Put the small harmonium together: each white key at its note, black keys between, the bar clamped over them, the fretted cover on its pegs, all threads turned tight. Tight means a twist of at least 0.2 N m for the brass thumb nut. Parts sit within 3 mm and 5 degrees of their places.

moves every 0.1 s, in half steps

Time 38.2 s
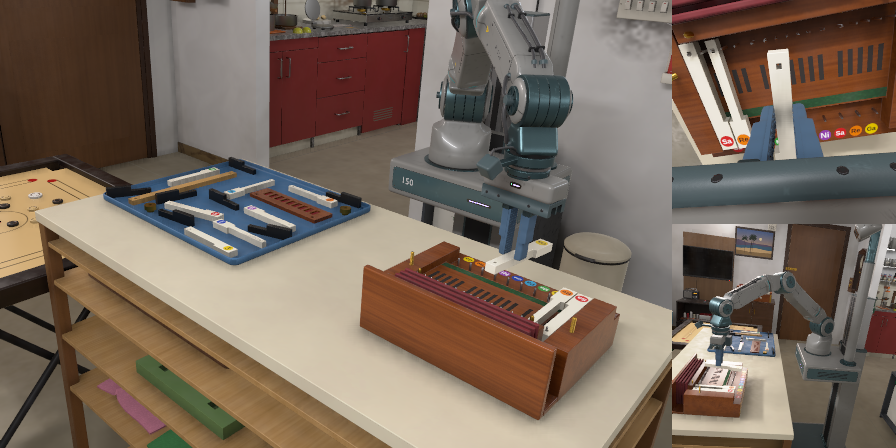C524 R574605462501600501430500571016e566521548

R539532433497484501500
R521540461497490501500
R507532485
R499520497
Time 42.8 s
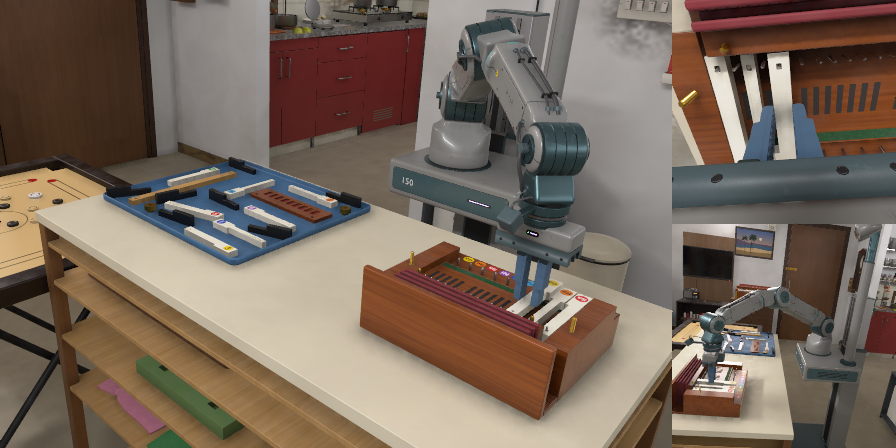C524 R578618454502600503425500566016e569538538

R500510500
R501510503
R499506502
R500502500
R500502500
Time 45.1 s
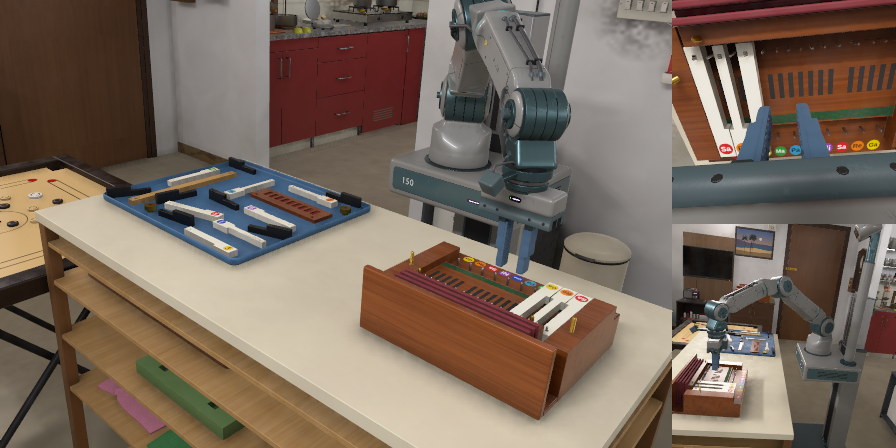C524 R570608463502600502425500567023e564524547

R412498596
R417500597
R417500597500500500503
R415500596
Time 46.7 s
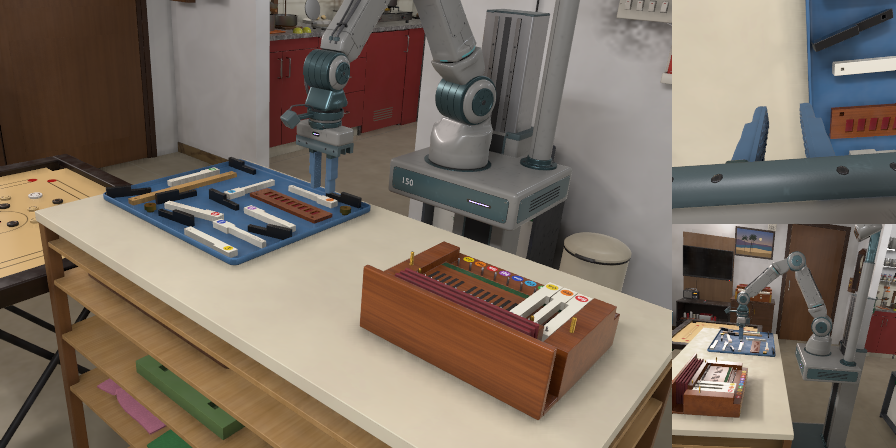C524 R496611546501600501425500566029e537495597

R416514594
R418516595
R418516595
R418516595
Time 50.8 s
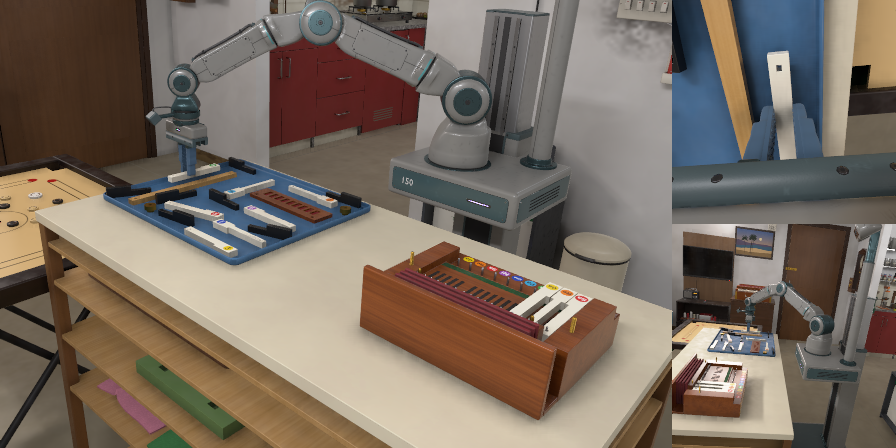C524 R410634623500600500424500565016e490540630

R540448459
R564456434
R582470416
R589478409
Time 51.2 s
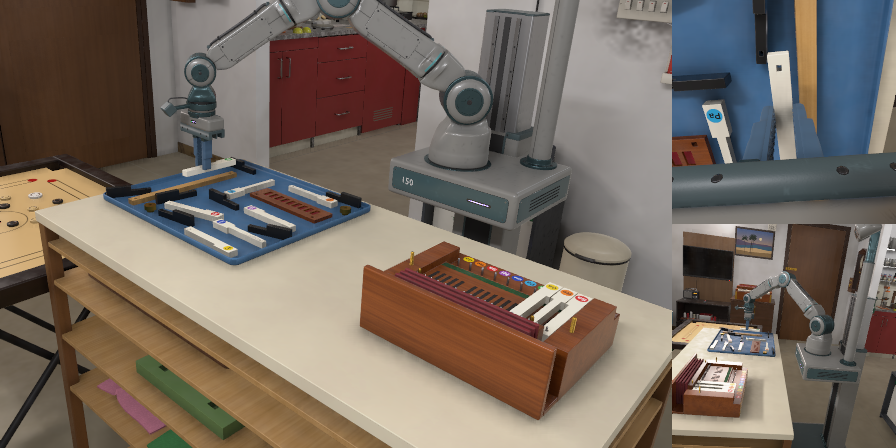C524 R425625608500600500424499565016e499524624

R589478409498502499500
R588478411e549444467
R589478409e549450467
R589478409
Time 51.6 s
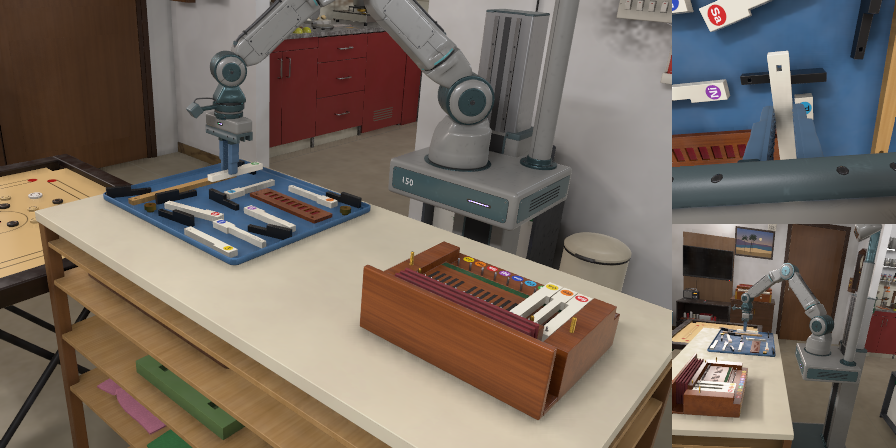C524 R445620589500600500425500566016e510511616

R589478409
R589478409
R589478409
R587478408
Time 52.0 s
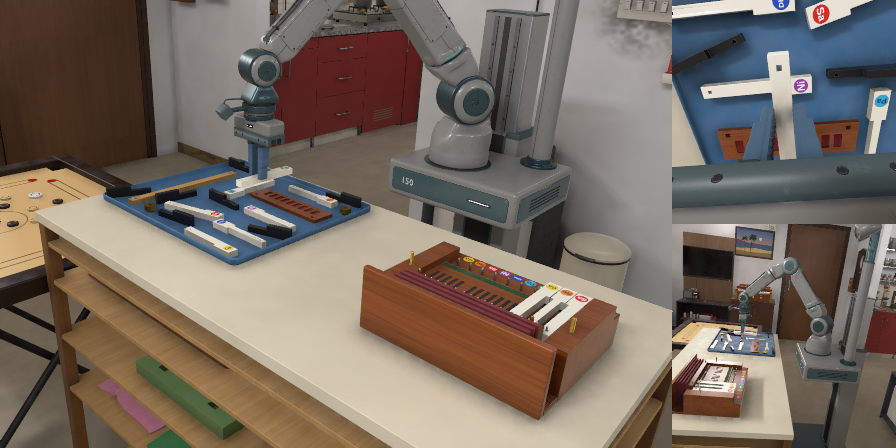C524 R464616569500600500425500566016e521502607

R587478408
R588478411
R588478411
R589478409
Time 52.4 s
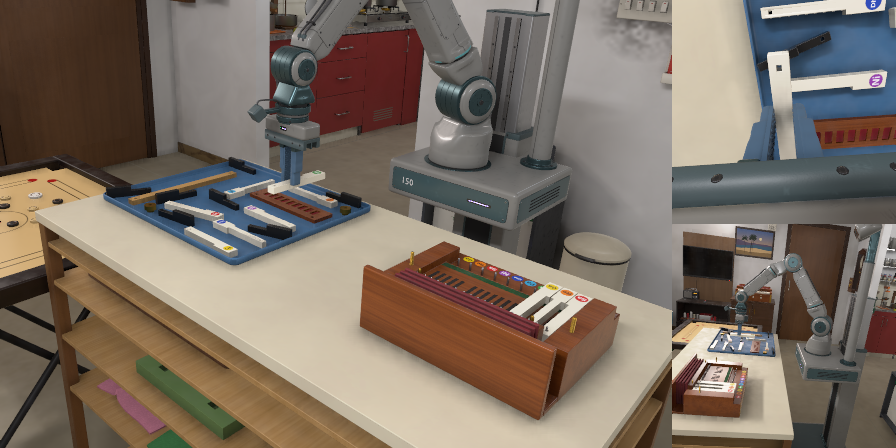C524 R483611550500600500425500566016e532498599

R589478409
R589478409
R589478409498502499500
R587482408
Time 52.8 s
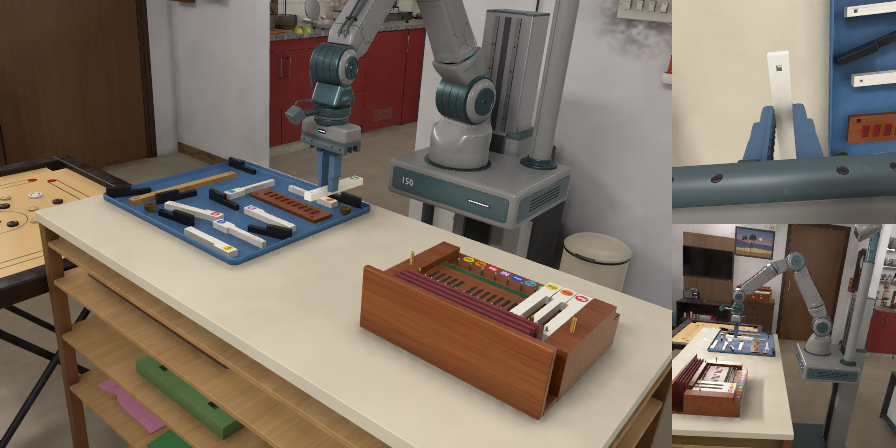C524 R503606530500600500425500566016e540496592

R587486408
R589492409e518512459
R590496407
R589498409
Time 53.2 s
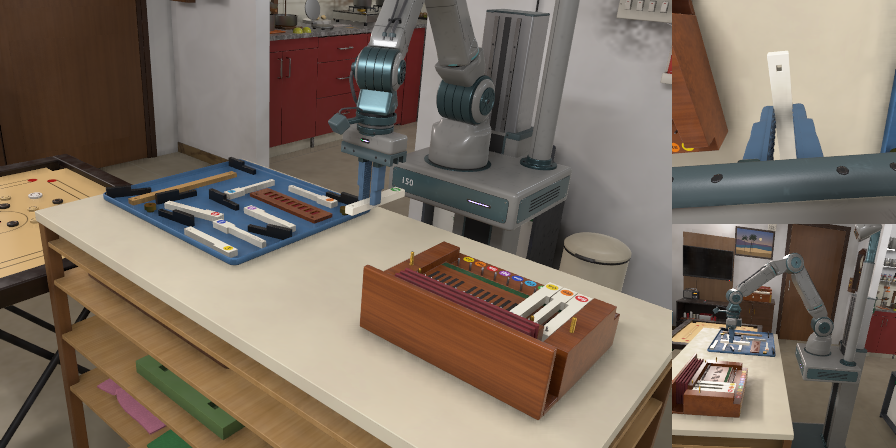C524 R520605513500600500425500567016e545498582

R590498407
R590500407
R590500407
R590500407
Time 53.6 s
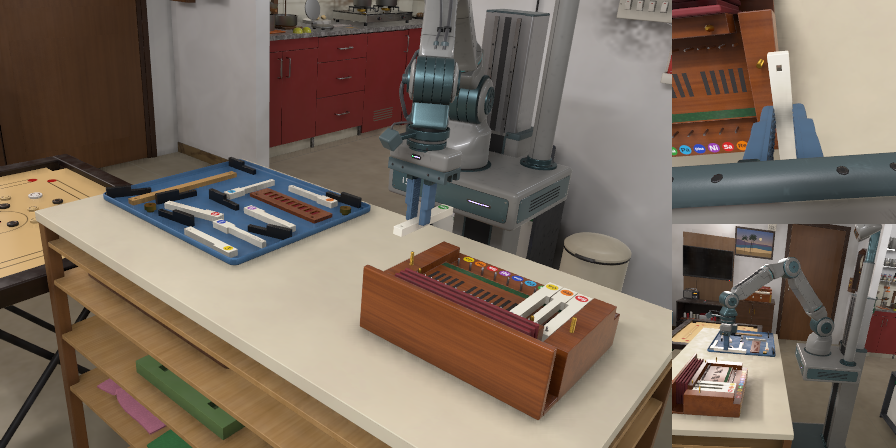C524 R542605490500600501425499567016e551504569

R591500410
R591500410
R590500407
R590500407
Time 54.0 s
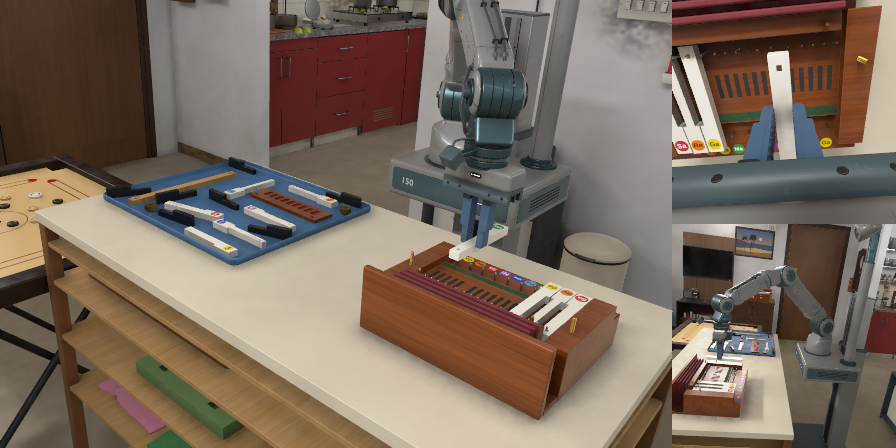C524 R562605470500600501425499567016e560515555

R586504414
R565520432498500499500
R542538455
R518538478
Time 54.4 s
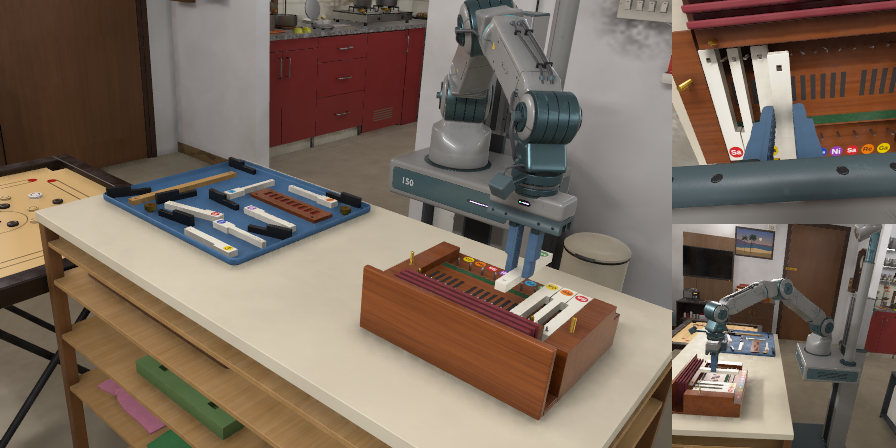C524 R575610457500600501425500567016e568529543

R505528496
R499514502
hold
hold
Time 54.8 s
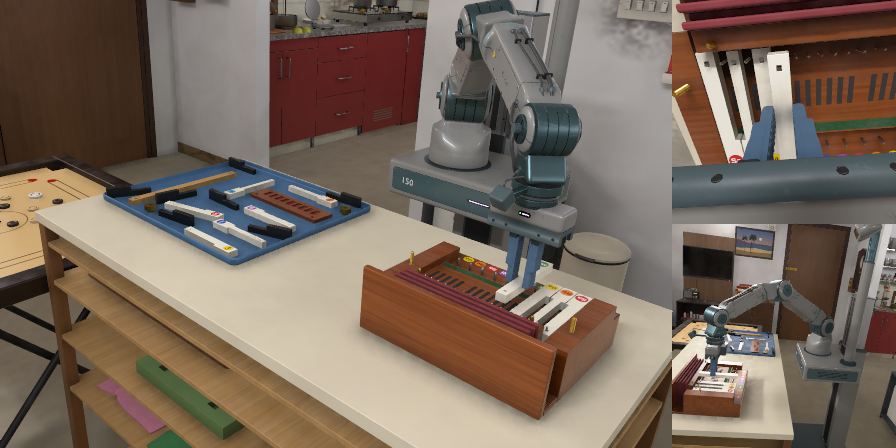C524 R575613457500600500425500567016e568530542

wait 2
R500500500
R500502500
R498506499
R497508498501500498500
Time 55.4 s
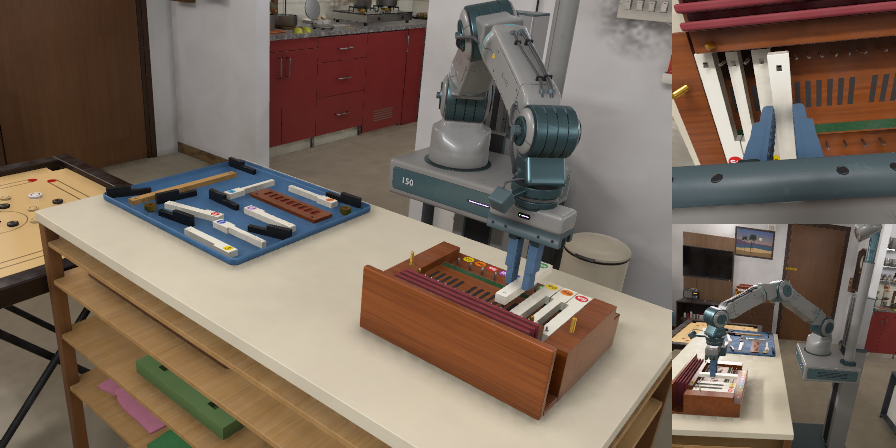C524 R575614457500600500425500567016e568531542

R497510498
R498510499
R500510500
R499512502
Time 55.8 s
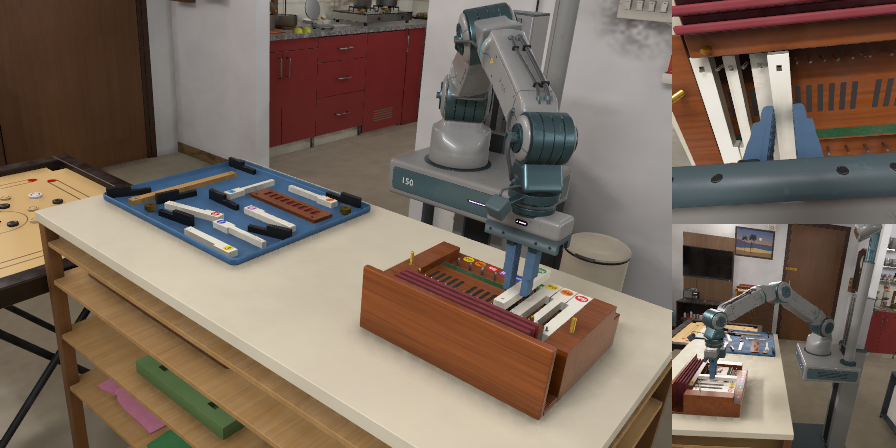C524 R574616457501600501425500567016e567532541

R499512502
R500512500
R500510500
R500510500
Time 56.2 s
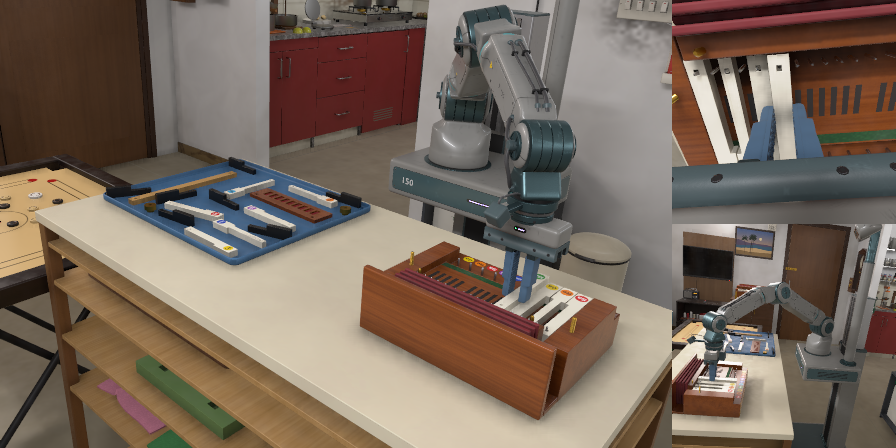C524 R574619457501600501425500567016e567533541

R500510500
R500510500
R500508500
R500500500
hold
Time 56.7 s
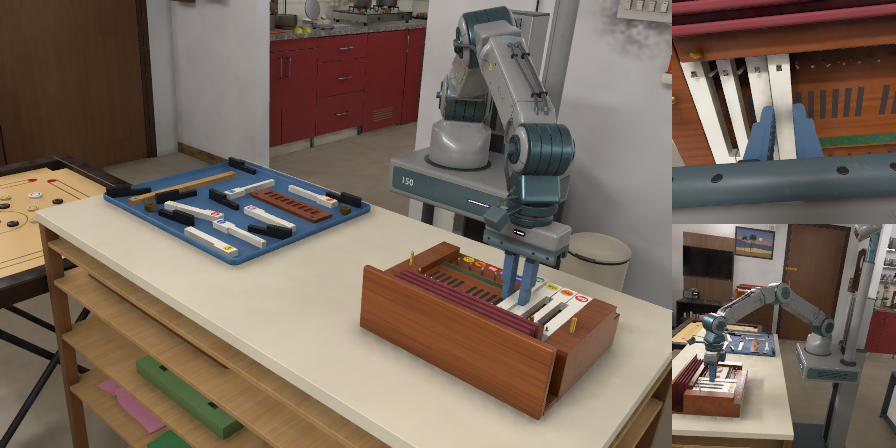C524 R574620457501600500425501567016e567534540

hold
hold
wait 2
R499500502500500500510
R501500503500500500504
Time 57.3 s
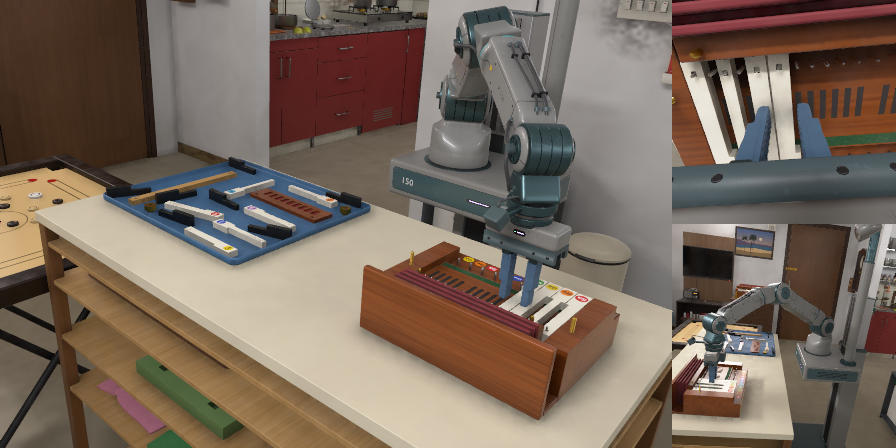C524 R574620457501600501425500567025e567534540

hold
R500500500
R500496500
R500484500
R498464503500502500500
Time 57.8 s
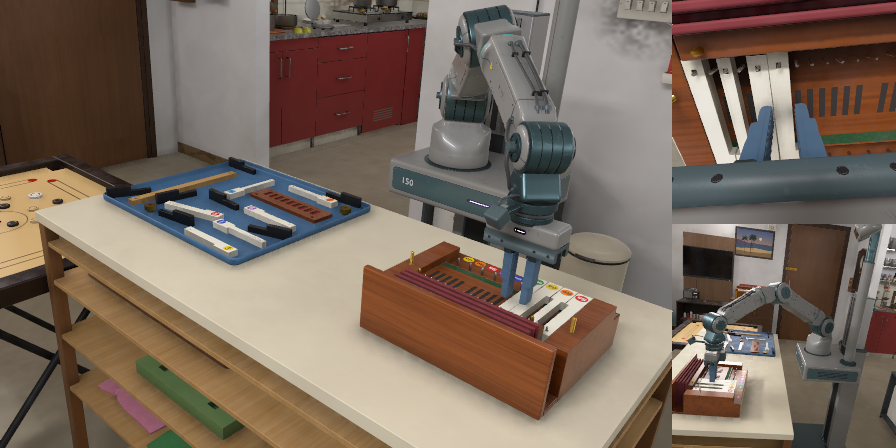C524 R574618457501600501425500567020e567533541

R490442513500506500500
R474440531500518500500
R447464564500538500500
R425490588500552500500
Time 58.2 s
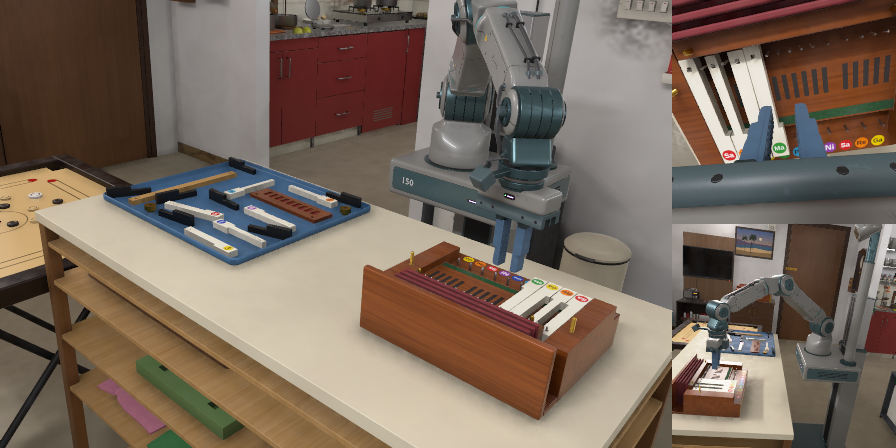C524 R569608464501600500436500577020e565522548

R419498598500556500500
R419498598501558498503
R420500596501558498500
R420500596500558500500
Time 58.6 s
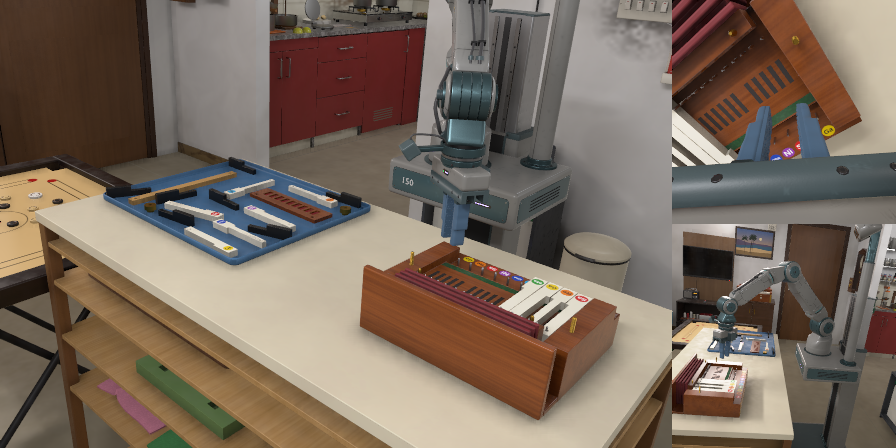C524 R551608485501600500475500597023e560507562

R420500599500558500500
R420500599500556500500
R419500598502556501500
R420502596503556499500
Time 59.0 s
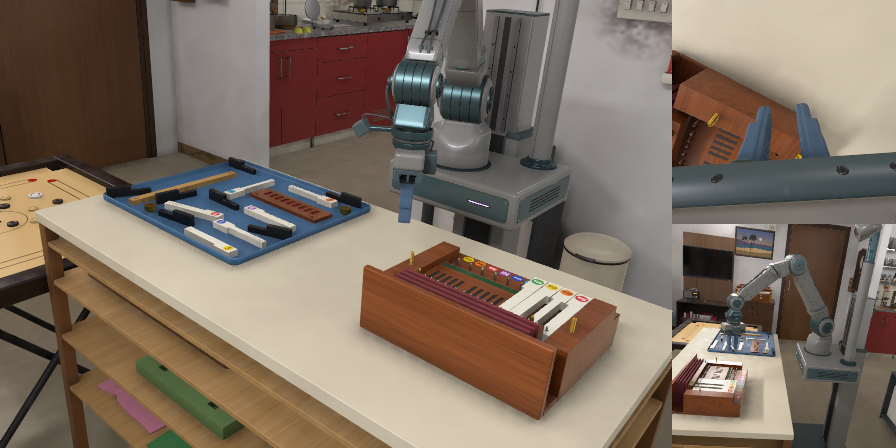C524 R533608506501600499518501598023e558499575

R421504597501558498500
R420510596500558500500
R420512596500556500500
R420516596500556500500
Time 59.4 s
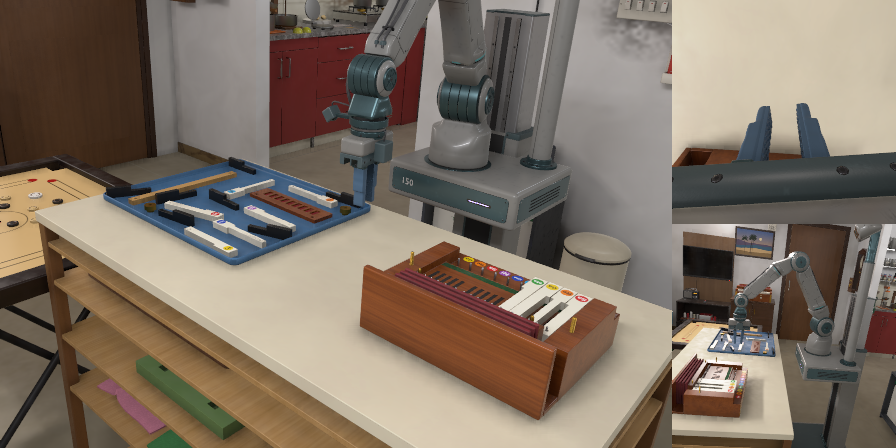C524 R516610527501600499558500582023e554495583

R420518596502556501500
R421518597502556501500
R422518596500556500500e468502522
R421518597500556500500e461504521
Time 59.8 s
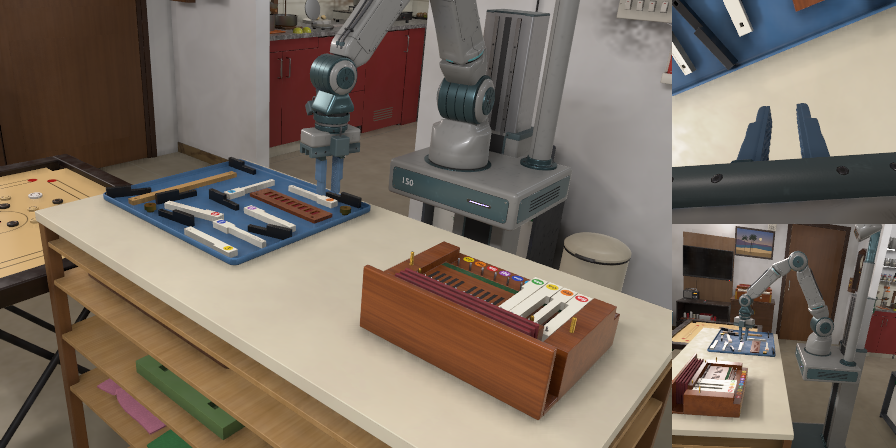C524 R499614548501600499586500550023e549494588

R420518596502556501500
R422518596502556501500
R422518596500556500500
R421518597500556500500
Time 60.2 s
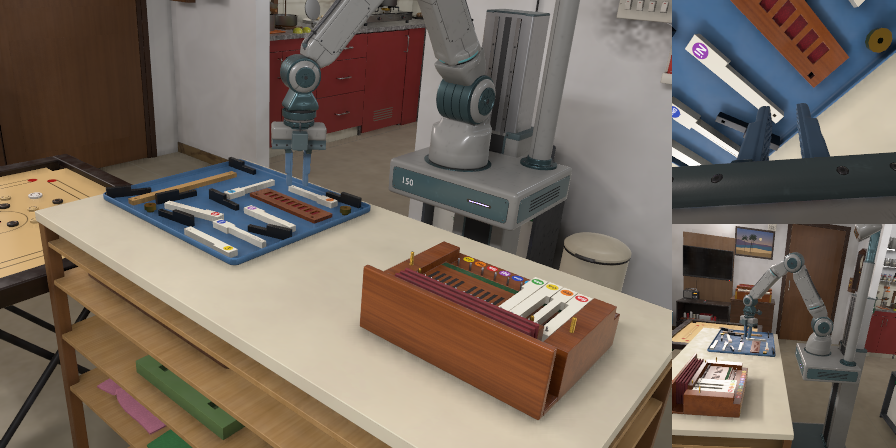C524 R483618566500600500599500515023e539497591

R420518596500556500500
R421518597502556501500
R421518597502556501500
R422518596499556502500
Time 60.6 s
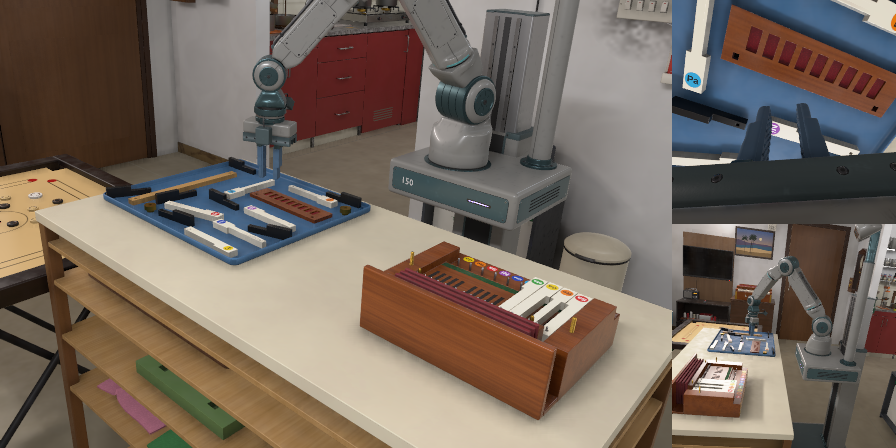C524 R466622587501600500596499472023e528503593

R425516592499554502500
R436514581502546501500
R454510556502534501500
R473506533500520500500
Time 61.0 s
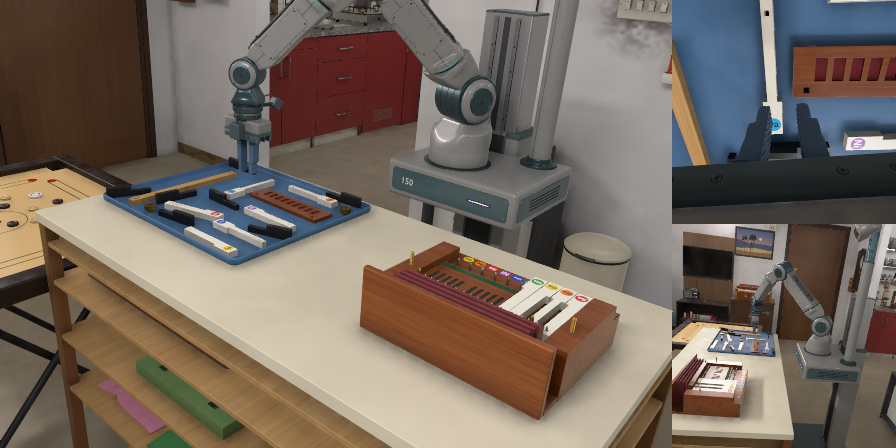C524 R450625606500600500578500437023e517510596

R488502516500508500500
hold
hold
hold
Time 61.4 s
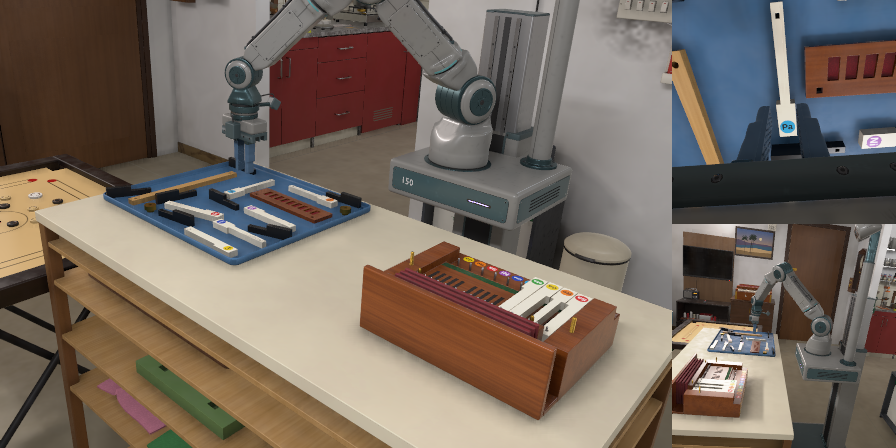C524 R448626608500600500575500434023e515511596

R506508506
R515518514
R525530525
R528538531e491502523
